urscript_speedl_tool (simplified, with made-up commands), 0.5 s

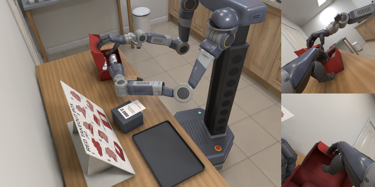R -262 754 1212, -77 57 -28, -54 -82 -20, 49, tips 15 20 124, 21 81 126, 5 86 125, -12 82 122, -27 82 109. L -181 856 1121, -17 73 66, 17 68 -71, 50, tips 15 -15 125, 21 -80 125, 4 -80 125, -12 -80 122, -27 -82 109. Base. Camera 916, -4 67 74, 100 6 0

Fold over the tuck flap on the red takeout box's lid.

right: speedl(in_tool([0.015, 0.058, -0.154, 0.83, -0.10, 0.12]), a=5)
right: rq_move(139)
right: set_thumb([-0.001, -0.012, 0.002])
right: set_index([0.000, -0.006, 0.000])
right: set_middle([-0.001, -0.007, 0.001])
right: set_ring([0.000, -0.009, 0.000])
right: set_little([0.000, -0.002, 0.000])
left: speedl(in_tool([0.000, 0.000, 0.000, 0.00, 0.00, 0.00]), a=5)
left: rq_move(162)
left: set_thumb([0.000, 0.000, 0.000])
left: set_index([0.000, 0.000, 0.000])
left: set_middle([0.000, 0.000, 0.000])
left: set_ring([0.000, 0.000, 0.000])
left: set_little([0.000, 0.000, 0.000])
set_base([0.000, 0.000, 0.000])
